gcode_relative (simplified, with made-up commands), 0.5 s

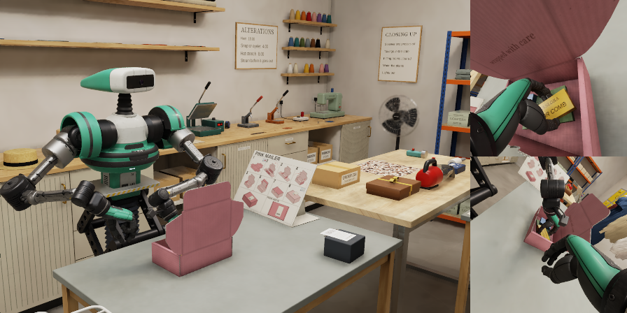R 412 -263 143, 3 14 -99, 19 97 14, 5, tips 14 36 124, 24 57 125, 6 56 125, -10 41 66, -21 39 59. L 449 -41 36, 0 0 -100, -88 -47 0, 45, tips 15 -16 125, 23 -75 126, 7 -75 125, -10 -43 56, -22 -42 51. Base. Camera 1655 -1031 726, -68 70 -21, 72 70 1

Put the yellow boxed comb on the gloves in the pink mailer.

T1 G91 G1 X0.0 Y0.0 Z0.0 A0.0 B0.0 C0.0 S4.9
T2 G91 G1 X0.1 Y-0.2 Z2.1 A0.0 B0.0 C0.0 S48.0
T2 M100 (thumb) -1.0 17.8 2.2
T2 M100 (index) 1.0 -9.5 1.2
T2 M100 (middle) 0.0 -9.5 2.1
